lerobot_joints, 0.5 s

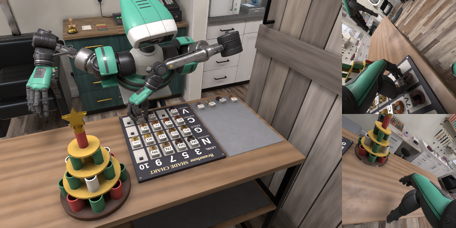R joints 79 131 -32 129 107 -73 35, 367 -436 1024, 1 -1 -100, 92 -38 1, 96, tips 15 -12 123, 21 106 124, 4 106 125, -13 107 122, -28 104 102. L joints 137 23 -101 119 101 -42 6, 386 -121 899, 18 1 -98, -2 100 0, 23, tips 15 -27 124, 23 -65 125, 6 -66 125, -10 -43 56, -22 -41 51. Torso joints 115. Base. Camera 1183 -271 1503, -75 28 -60, 35 94 0
{"right_j1.pos": 79.3, "right_j2.pos": 131.3, "right_j3.pos": -31.6, "right_j4.pos": 128.8, "right_j5.pos": 106.6, "right_j6.pos": -72.5, "right_j7.pos": 35.1, "right_grip.pos": 100, "right_thumb_x.pos": 15.0, "right_thumb_y.pos": -12.0, "right_thumb_z.pos": 123.1, "right_index_x.pos": 21.1, "right_index_y.pos": 105.6, "right_index_z.pos": 124.2, "right_middle_x.pos": 4.0, "right_middle_y.pos": 106.3, "right_middle_z.pos": 125.3, "right_ring_x.pos": -12.5, "right_ring_y.pos": 106.7, "right_ring_z.pos": 121.6, "right_little_x.pos": -28.2, "right_little_y.pos": 104.4, "right_little_z.pos": 102.2, "left_j1.pos": 137.3, "left_j2.pos": 22.8, "left_j3.pos": -100.7, "left_j4.pos": 118.9, "left_j5.pos": 100.8, "left_j6.pos": -42.4, "left_j7.pos": 5.8, "left_grip.pos": 24, "left_thumb_x.pos": 14.7, "left_thumb_y.pos": -27.4, "left_thumb_z.pos": 124.3, "left_index_x.pos": 23.3, "left_index_y.pos": -65.3, "left_index_z.pos": 125.4, "left_middle_x.pos": 6.2, "left_middle_y.pos": -66.2, "left_middle_z.pos": 124.8, "left_ring_x.pos": -10.0, "left_ring_y.pos": -43.0, "left_ring_z.pos": 56.1, "left_little_x.pos": -21.9, "left_little_y.pos": -41.4, "left_little_z.pos": 50.8, "t1.pos": 114.7, "forward.pos": 0.0, "left.pos": 0.0, "turn_left.pos": 0.0}

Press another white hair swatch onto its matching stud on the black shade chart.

{"right_j1.pos": 79.1, "right_j2.pos": 131.2, "right_j3.pos": -31.8, "right_j4.pos": 128.8, "right_j5.pos": 106.4, "right_j6.pos": -72.4, "right_j7.pos": 35.2, "right_grip.pos": 100, "right_thumb_x.pos": 14.9, "right_thumb_y.pos": -12.0, "right_thumb_z.pos": 123.1, "right_index_x.pos": 21.1, "right_index_y.pos": 105.6, "right_index_z.pos": 124.2, "right_middle_x.pos": 3.9, "right_middle_y.pos": 106.3, "right_middle_z.pos": 125.3, "right_ring_x.pos": -12.6, "right_ring_y.pos": 106.7, "right_ring_z.pos": 121.6, "right_little_x.pos": -28.2, "right_little_y.pos": 104.3, "right_little_z.pos": 102.2, "left_j1.pos": 137.7, "left_j2.pos": 22.5, "left_j3.pos": -101.9, "left_j4.pos": 119.1, "left_j5.pos": 100.5, "left_j6.pos": -41.2, "left_j7.pos": 6.1, "left_grip.pos": 10, "left_thumb_x.pos": 14.6, "left_thumb_y.pos": -28.7, "left_thumb_z.pos": 124.4, "left_index_x.pos": 23.2, "left_index_y.pos": -64.6, "left_index_z.pos": 125.4, "left_middle_x.pos": 6.2, "left_middle_y.pos": -66.0, "left_middle_z.pos": 124.6, "left_ring_x.pos": -10.2, "left_ring_y.pos": -42.4, "left_ring_z.pos": 55.9, "left_little_x.pos": -21.2, "left_little_y.pos": -40.7, "left_little_z.pos": 51.5, "t1.pos": 115.5, "forward.pos": -0.1, "left.pos": 0.1, "turn_left.pos": 0.0}
